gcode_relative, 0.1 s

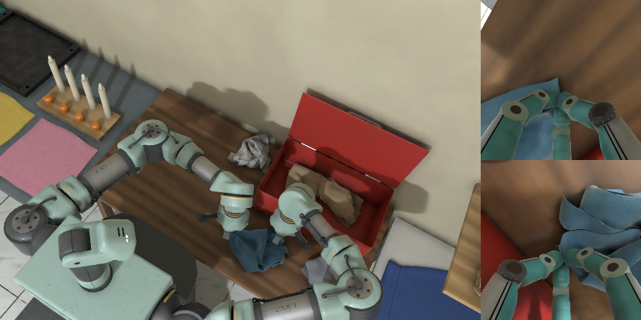R 442 -285 44, 2 0 -100, -49 87 -1, 3, tips 0 -6 147, 9 7 147, -9 6 147. L 372 -147 44, 0 0 -100, 33 94 0, 0, tips 0 2 148, 6 -5 148, -7 -3 144. Base. Camera -84 -304 1232, 49 18 -85, 49 -87 10

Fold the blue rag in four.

T1 G91 G1 X-0.7 Y0.2 Z4.0 A0.0 B0.0 C0.0 S27.9
T2 G91 G1 X-0.3 Y0.4 Z3.8 A0.0 B0.0 C0.0 S33.6
